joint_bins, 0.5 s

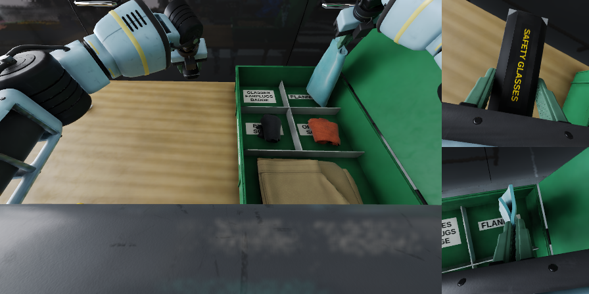R joints 116 31 -80 44 -116 77 11, 746 -412 252, 45 -23 -86, -2 -97 25, 4. L joints 110 13 -85 61 -124 77 65, 721 115 180, 53 13 -84, 24 -97 1, 55. Torso joints 440. Base. Head 0 58. Camera 164 0 518, 53 0 -85, 0 -100 0

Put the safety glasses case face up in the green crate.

120 121 125 143 123 128 153 4 128 128 128 128 128 128 128 111 128 128 128 128 128 128
